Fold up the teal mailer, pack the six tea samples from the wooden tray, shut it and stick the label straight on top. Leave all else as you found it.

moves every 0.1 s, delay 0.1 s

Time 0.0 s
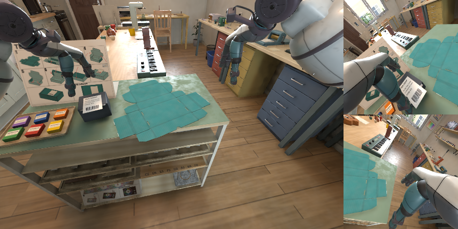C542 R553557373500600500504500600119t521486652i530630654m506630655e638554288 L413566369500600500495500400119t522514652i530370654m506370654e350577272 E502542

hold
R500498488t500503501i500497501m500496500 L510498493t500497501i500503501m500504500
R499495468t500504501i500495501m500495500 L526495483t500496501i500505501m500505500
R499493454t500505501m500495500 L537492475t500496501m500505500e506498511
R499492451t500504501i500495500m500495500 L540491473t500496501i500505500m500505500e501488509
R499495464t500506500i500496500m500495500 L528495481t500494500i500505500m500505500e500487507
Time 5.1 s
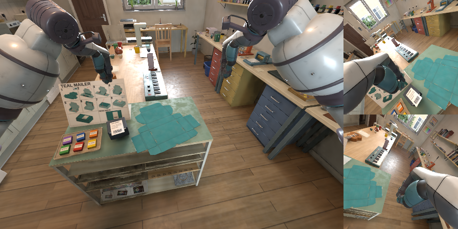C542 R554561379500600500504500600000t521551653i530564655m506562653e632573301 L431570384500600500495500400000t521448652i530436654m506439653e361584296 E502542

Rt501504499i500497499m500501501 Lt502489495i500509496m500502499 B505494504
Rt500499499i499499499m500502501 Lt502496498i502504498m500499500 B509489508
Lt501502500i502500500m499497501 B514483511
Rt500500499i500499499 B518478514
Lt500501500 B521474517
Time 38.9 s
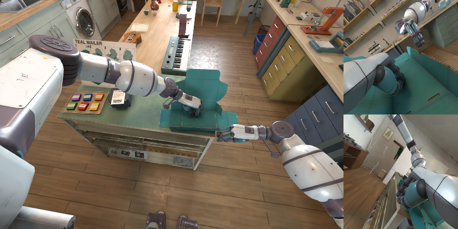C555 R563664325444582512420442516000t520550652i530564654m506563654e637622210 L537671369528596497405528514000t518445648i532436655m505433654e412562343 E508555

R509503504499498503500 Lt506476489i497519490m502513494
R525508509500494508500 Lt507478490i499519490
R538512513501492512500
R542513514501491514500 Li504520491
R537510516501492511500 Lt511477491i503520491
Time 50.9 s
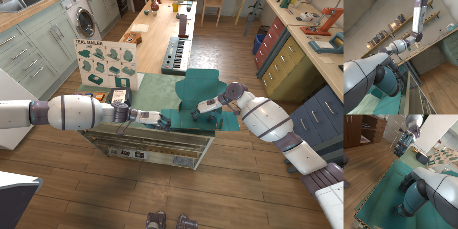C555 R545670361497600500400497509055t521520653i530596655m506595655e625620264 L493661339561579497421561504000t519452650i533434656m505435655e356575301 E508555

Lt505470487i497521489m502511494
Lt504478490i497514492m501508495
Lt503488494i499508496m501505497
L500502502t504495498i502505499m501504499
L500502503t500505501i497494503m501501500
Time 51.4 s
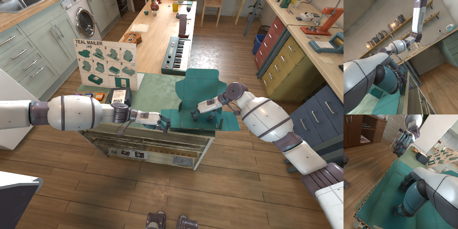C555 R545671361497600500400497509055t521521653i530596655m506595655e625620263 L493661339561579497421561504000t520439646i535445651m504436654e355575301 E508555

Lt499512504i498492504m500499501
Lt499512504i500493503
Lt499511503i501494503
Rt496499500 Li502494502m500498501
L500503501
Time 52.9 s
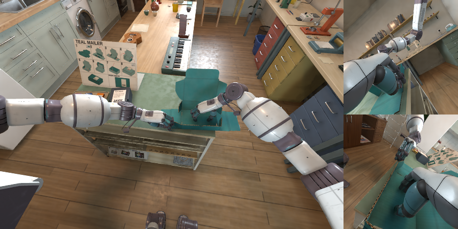C555 R545671361496600500400496509055t521520653i530596655m506595655e625620263 L497665346561579496421561506000t517444648i532440654m504435655e362579306 E508555

L519494525
L524495521500501501500t501496499i500504498m500502499
L526498514499502501500t503482494i498513494m501506497
Rt497500501 L527500510t505471488i497520490m501510495
L526502505500501500500t504475490i497515493
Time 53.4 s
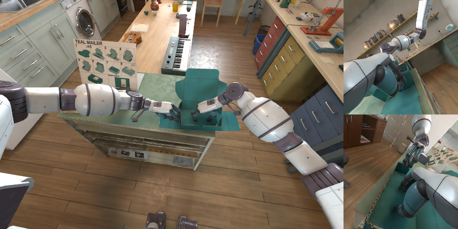C555 R545670360496600500400496509055t521520653i530596655m506595655e625620263 L509662356560579493421561508000t519446649i533440653m505437654e372578317 E508555

L525504501500501500500t504485493i501511495m501506497
Rt496499501 L523506496500502500500t505492497i505507498m502503498
L521507493t501503501i498496502m501501500
L513505496t500510503i499491504m501499501
Lt500510503i500492503m500499501
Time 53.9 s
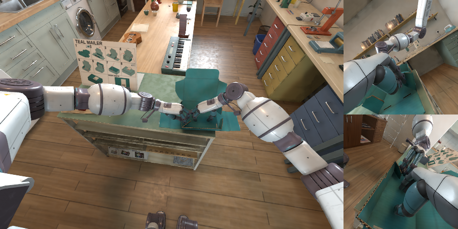C555 R545670360497600500400497509055t521520654i530596655m506595655e625619263 L520664354560579491421561510000t518442648i533442653m504436655e380581322 E508555

Lm500499500
Lt500508502
Rt496499500 Lt501503501
L501499501t502489497i499507497m501504498
L502484501500498500500t504476491i498516492m501509495
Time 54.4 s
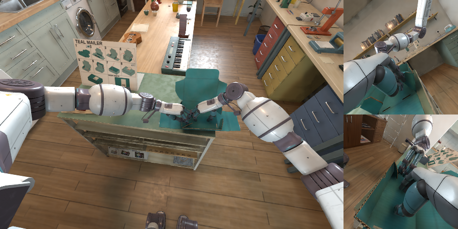C555 R545670360497600500400497509055t521520654i530596655m506595655e625619263 L521664354560579492421561510000t518451650i533436655m504435655e381582322 E508555

L500470502498495501500t505470487i497520490m502511494
L491469507492491503500t504480492i497512494m501507496
L480478513485487505500t503491496i498505498m501505498
Rt496499500 L471487519480483506500t504498499i503502500m501503499
L466495523476481506500t501506501i499496502m501501500
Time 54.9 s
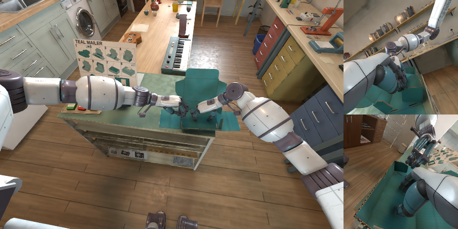C555 R545670360496600500400496509055t521521653i530596655m506595655e625620263 L515651357557581489418556488000t518441648i533442652m504436654e374571321 E508555

L466504522474480504500t500510503i499493503m500499501
L469510520474480501500
L473517518474479499500i501495502
L476522517475479497500t500504501
L477525516476479495500t502489496i499508496m501504497
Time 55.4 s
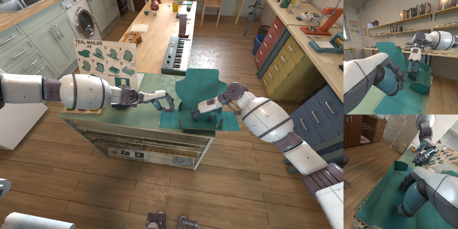C555 R545670360496600500400496509055t521520653i530596655m506595655e625619263 L498655366562574473431534436000t518450651i533435656m504435655e366564317 E508555

L478525514476478495500t504476490i498517492m501508495
L478526513476479495500t505471487i497520490m502511494
L480524512478481495500t504480492i497512494m501507497
L488516508487488497500t503492497i498505498m501505498
L497506504496495499500t504499500i503502500m501503499
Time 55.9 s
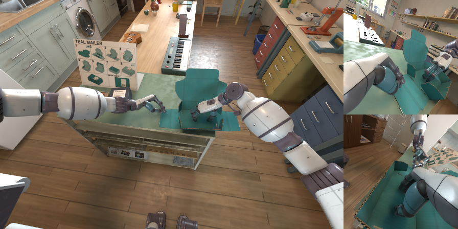C555 R545670360496600500400496509055t521520653i530596655m506595655e625619263 L487666372578555470462504408000t517441648i531442652m504436654e362572310 E508555

Lt501507502i499496502m501500500
Lt500511503i500494503m500499501
Li501494502m500499501
Lt500509502i501495502
Lt500507501i501493502m500499500
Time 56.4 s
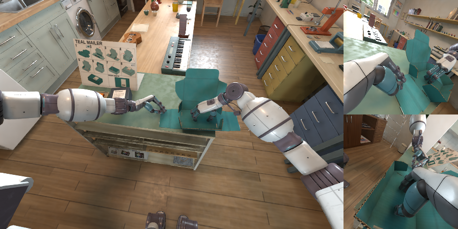C555 R545670360496600500400496509055t521520653i530596655m506595655e625620263 L487666373579554471464503407000t518449650i533436655m504435655e362574309 E508555

Lt500520504i501471504m499483503
Lt500555502i503440498m499450502
Lt501576489i503419481m499421487
Lt501568481i501429473m502423474
Lt501544478i496459475m502451476
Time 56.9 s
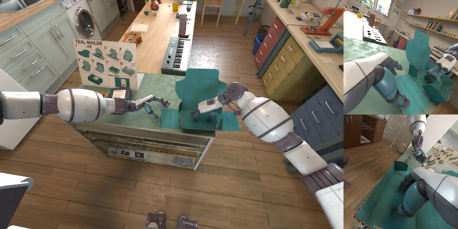C555 R545670360496600500400496509055t521520653i530596655m506595655e625619263 L487666373579554471464503407119t519513650i537367652m503373653e362574309 E508555

Lt502521485i494484486m502481486
Li495495494m501494494
Rt497499500
Lt501501498i499500499
hold
L509503500499500499500m501500500
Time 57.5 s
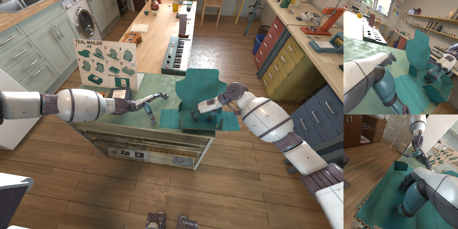C555 R545670360496600500400496509055t521520653i530596655m506595655e625619263 L487666373579554471464503407119t521544631i530339631m505339632e362574309 E508555

L524506497498500496500
Rt497500501 L535508495497500493500
L538507496497500493500
L537504498498500493500
L534502500498499494500
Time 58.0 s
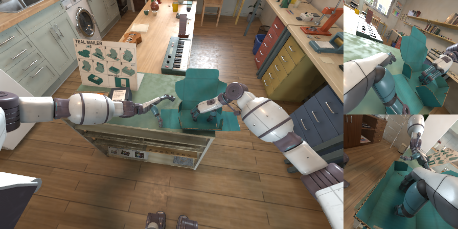C555 R545670360496600500400496509055t522520653i530596655m506595655e625619263 L500668370583546469464503407119t521545630i530340631m506339631e368583311 E508555

L529502498498499495500
Rt497499501 L525501494498500496500
L517502488499500497500
L508501481
Rt497499500 L504501481500498499500
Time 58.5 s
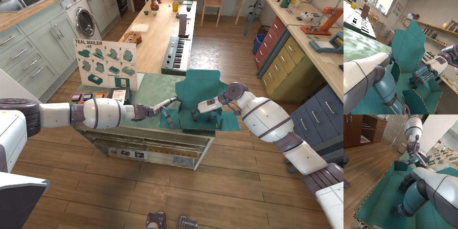C555 R545670360496600500400496509055t522521654i530596655m506595655e625619263 L515668367587538468464503407119t521544630i530340631m506339631e374592311 E508555

L505501489500494499500i500501500e493521476
Rt498499500 L508502495500492500500e496530470
Rt498499500 L509502497500491500500e499538463
L508502497500491500500e502544457
L508501498500491500500
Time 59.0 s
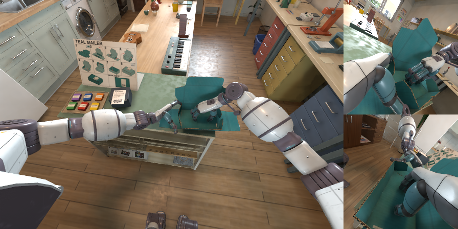C555 R545670361496600500400496509055t522521653i530596655m506595655e625619263 L518668361590537477474503404119t521544630i530340630m506339631e371605297 E508555

L508502499500491500500
L508502500500490500500
L508502500500490499500e522543452
L505501502499491499500e520532463
L501497509498494497500e511516483
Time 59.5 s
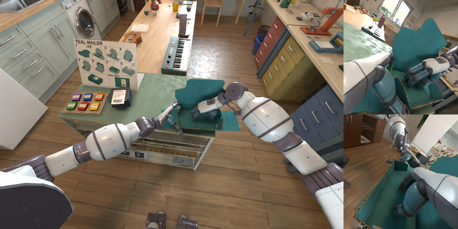C555 R545670360496600500400496509055t522520653i530596655m506595655e625619263 L521668360593537491490503401119t520545629i530340630m506339632e377628273 E508555

L497496512497497496500t502499501e502501500
L497497510498499497500e499497504
Le500499501
hold
hold
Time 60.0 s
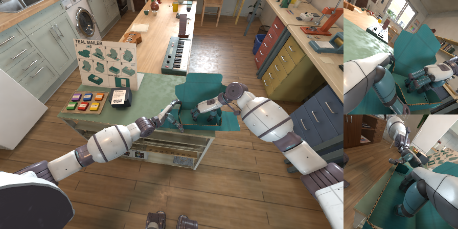C555 R545670361496600500400496509055t522520653i530596655m506595655e625619263 L520666363594533495495500400119t522545630i530341630m506339632e379631270 E508555

hold
hold
L502501502
L503501502
Li500499500
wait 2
Lt489493507i502494492m500505507
Lt490489510i503495493m499505507
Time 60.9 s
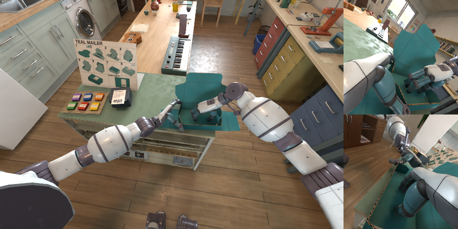C555 R545670361497600500400497509055t522520653i530596655m506595655e625620263 L521666363594532495495500400119t521545630i529339630m506339632e379631270 E508555

Li506492492m499505507
Lt496493505i504496499m499506507
Li503502505m500506507
Li502505507m500508507
Rt499499501 Li501505507m500511507
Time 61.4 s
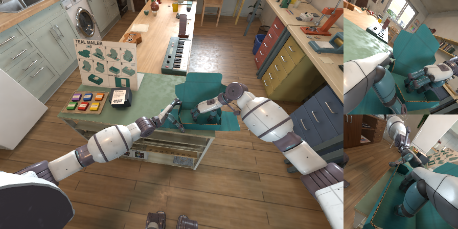C555 R545670361496600500400496509055t522520653i530596655m506595655e625620264 L521665363594533495495499400119t512536638i534331623m505347643e379631270 E508555

Li500505507m500512506
Li499502504m500514506
Li498495498m501515505
Rt498499500
hold
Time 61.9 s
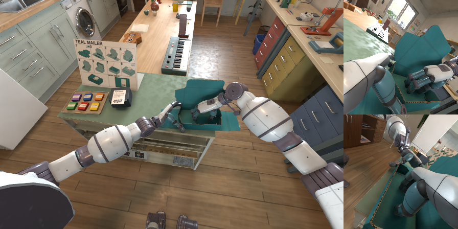C555 R545670361496600500400496509055t522520654i530596655m506595655e625619263 L521665364594533496496500400119t511536638i534336631m505359651e380631270 E508555

Rt499501500i500498500m500498500 Lt499497502i501496494m500516504
Rt499504500i500495500m500494500 Lt496495502i501496494
Ri500495500 Lt494494503i501497496
Rt499504500i500494500m500495500 Lt495493504
Rt499504500 L503503498t498494503
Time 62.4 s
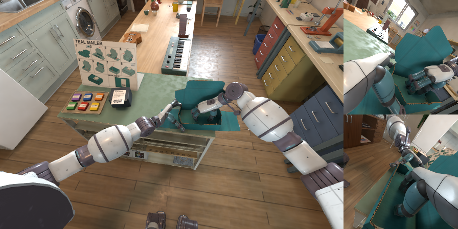C555 R545671361497600500400497509050t522521653i530592655m506591655e625619263 L521665364594533496496500400119t508534639i534328623m505363652e380631270 E508555

Rt499504500 Lt501496502
hold
Rt499505501
hold
Rt499505500
Rt499502500
Rt499507499i500496499m500498499
Rt500514498i500492498m500495498
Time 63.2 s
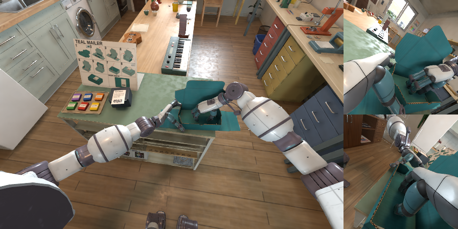C555 R545670361497600500400497509046t523522653i530588655m506588655e625619263 L520665364594533496495500400119t507533640i534328623m506362652e380631270 E508555

Rt500523496i500488497m500493498
R499513499499500505500t501525495i500489497m500494498
R498512501493499505500t500523496i500494499
R497509504487499506500t499500501i500512503m500506502
R497506506483499505500t498490503
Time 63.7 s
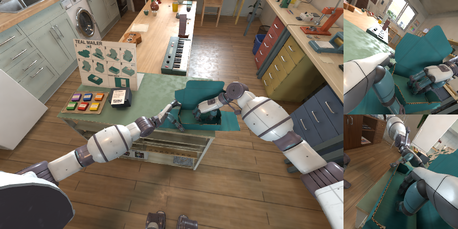C555 R545671361496600496400496509020t523537650i530574651m506581652e624619265 L520665364594533496495500400119t507533640i534328623m506363652e379631270 E508555

R499505506482499504500t497484504i500511502m500508503
R501506505483499503500t496485503m500507502
R502507504486499502500t496486502m500508502
R501507502492499501500t495487502m500508503
R501508500498500500500t495488501m499507503
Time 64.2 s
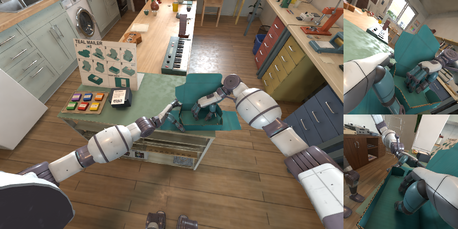C555 R545670362490594467401493509035t524531653i530588655m506586653e615618277 L521665363594533496496500400119t507534639i534328623m505365653e380631269 E508555

R502508496507501499500t495488501m499507503 Lt500494503m501510502
R502508493515501499500t494489500
R502500492519501499500m499507502e524503470
R502489492518501499500t494490500
R501473495513501500500t497496500m500498499 Lm500507501
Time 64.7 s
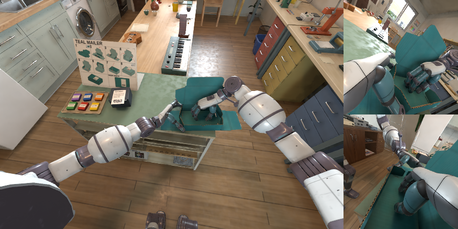C555 R544670361492598483401493509047t520523654i530588655m505592656e621618270 L521665363594533496495500400119t507532640i534328623m506370654e380631269 E508555

R500460497507501500500t502506500m501495499 Lt497496502m500506501
R505455498504500501500t504509500
R513455498504500504500 Lt497498501
R531466498503499509500
R547481498501499513500
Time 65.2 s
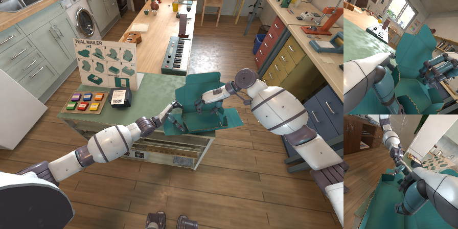C555 R547649360491600500401491509042t521526654i530588655m506589655e631613264 L521665363594533495495500400119t504526643i534328623m506378656e380631269 E508555

R559494499501499516500
R564499499501499517500
R565504499500499518500
R565507499500499519500
R561519498501499522500
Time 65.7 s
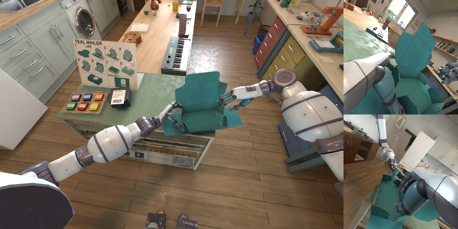C555 R576643359463593503407463506041t521527654i530588655m506589655e638611251 L521665363594533495495500400119t504525644i534328623m506379656e379631269 E508555

R557531497501499524500e487512505
R545539497500499524500e481513515
R533537498500500520500
R516526498500500511500
R504510499 Li501501502
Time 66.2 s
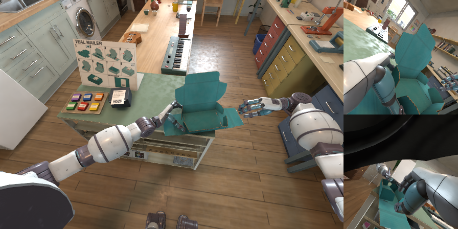C555 R601656358427569504431427504041t521527654i530588655m506589655e631617255 L521666363594533495495500400119t504526644i534328623m506379656e379631269 E508555

Li501501503
hold
hold
hold
R500502500 Li501500500
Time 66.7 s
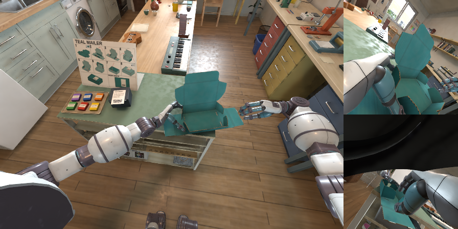C555 R602658357426567504433426503041t521527654i530588655m506589655e630618256 L521666363594533495495500400119t504526644i535329626m506379656e379631269 E508555

R500502500
Li501500501
hold
hold
hold
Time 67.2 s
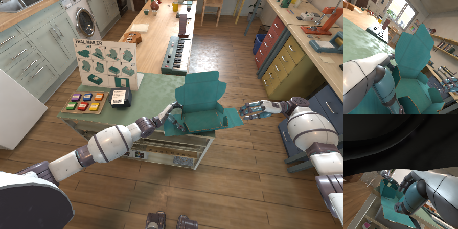C555 R602658357426567504433426504041t521527654i530588655m506589655e630618257 L521666363594533495495500400119t504525644i536328626m506379656e379631269 E508555

Lt517499502i494525518m499485495
Lt518503499i494524517m499479491
Lt512506497i495519510m500476488
Lt504509495i499502498m500487492
Lt501511491i500493494m500489492
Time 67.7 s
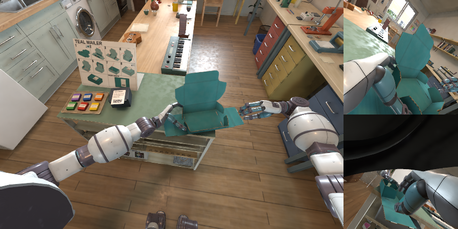C555 R602659357426567504433426504041t521527654i530588655m506589655e630618257 L521666363594533495495500400119t520528643i530352643m506360648e379631269 E508555

Lt502511491i500493493m500488490
Lt502509492i500493493m500491492
Lt501505495i500494493m500492493
Lt500503496m500494495
Lm500496496
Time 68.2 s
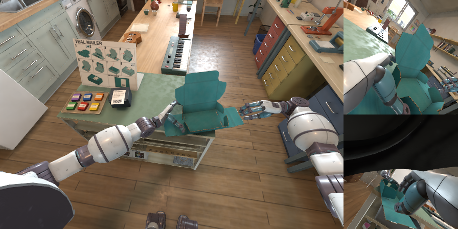C555 R602659357426567504433426504041t521527654i530588655m506589655e630618257 L521666363594533495495500400119t522543632i530343633m506344635e379631269 E508555

Lm500498498
R497492505500497496500t500497499i500503500m500503499
R490479513500492488500t500494499i500507500m500506499
R479469518501488481500t500493500i500507500m500507500
R467467518501488476500
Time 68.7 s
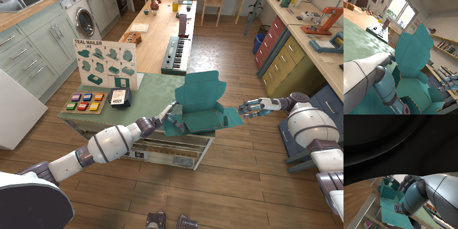C555 R601655360431573500427431500045t521525653i530591655m506591654e631615260 L521666363594533495495500400119t521544630i530340631m506340631e379631269 E508555

R455474511501491476500e507483513
R446485500502495479500e505492502
R442496491502498483500e502501495
R440500489502500485500
R440502488503501486500
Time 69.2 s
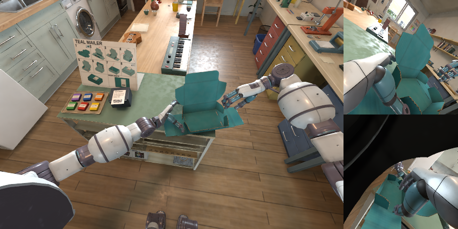C555 R578645363467594494407466487055t521520654i530595655m506596655e634608265 L521666363594533495495500400119t521544630i530340631m506340631e380631269 E508555

R440503488503502487500
R448510490502502488500
R460520492501501491500
R475528495501500495500
R489532497
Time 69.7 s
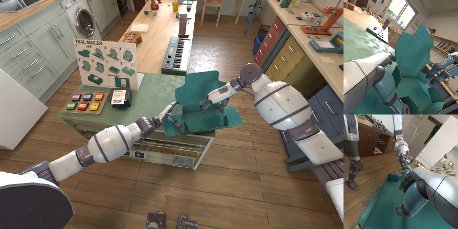C555 R551650358492600498401491488055t521520654i530595655m506596655e629612267 L521666363594533495495500400119t521544630i530340631m506340631e380631269 E508555

R497532499
R499533499
R500530500
R500525500
R500519500 L502501495
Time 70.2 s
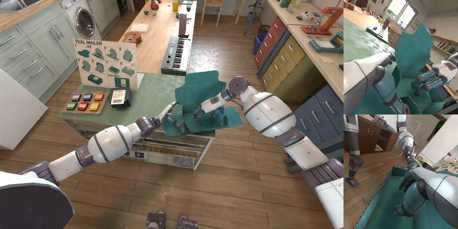C555 R547667357493600499401493488055t521520654i530595655m506596655e624618265 L521666363594533495495500400119t521544630i530340631m506340631e379631269 E508555

R500515500 L505503487501499502500
R500517499t499500500 L507505481502498503500
L508506481502497503500
L510502485501493501500
L513496491499486498500e547539436
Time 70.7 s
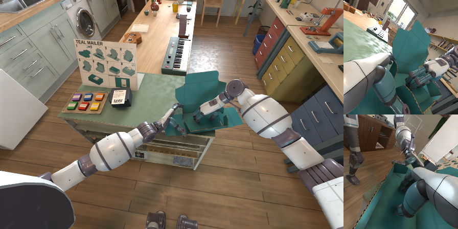C555 R548671359496600500401496488054t521521653i530595655m506596655e624619267 L524668357593536498498502400119t521544630i530340630m506340631e384638260 E508555

R501515499499500504500t499499501 L511495495498484496500e552535439
Re500504495 L506496499499490498500e533519464
Le513506487
hold
Rt500497501
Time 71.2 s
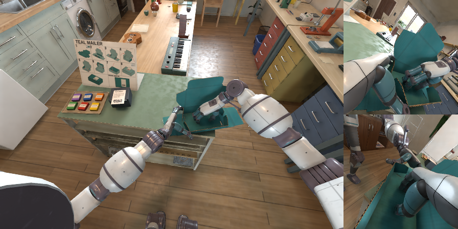C555 R548671359497600500401497488053t521522653i530595655m506596655e624618267 L527666354593533514515500401119t521544630i530340630m506340631e401650237 E508555

Lt501501499
Rt498497501
L501499503t501502499
hold
L501499502t501501499
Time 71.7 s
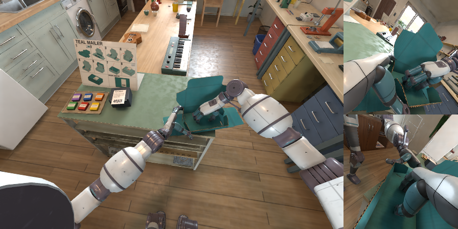C555 R548671359497600500401497488054t522521653i530595655m506596655e624618267 L527666354593533515515500401119t521544630i530340630m506340631e401650237 E508555

L501499502
hold
Rt498497502 Lt496499502
Rt498496502 Lt490489510
hold
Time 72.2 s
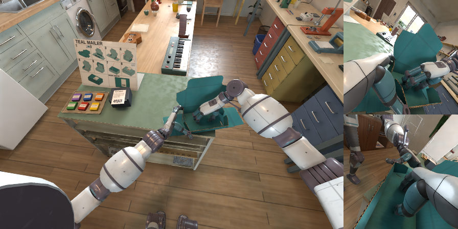C555 R548671359497600500401497488054t522521653i530595655m506596655e624618267 L527665354593533515515500401119t520544631i530340630m506340631e401650237 E508555

hold
Rt498496500 Lt500498502i500502501
Lt503501500
Rt498495500 Li499503502
Lt503501499
Lt503501500
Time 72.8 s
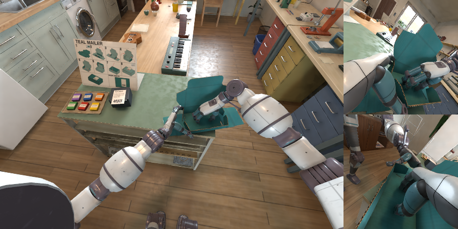C555 R548670359497600500401497488054t522521654i530595655m506596655e624618267 L527665354593533514515500401119t514537638i529341631m506340631e401650237 E508555

hold
Rt497495500
hold
hold
Lm500505507
hold
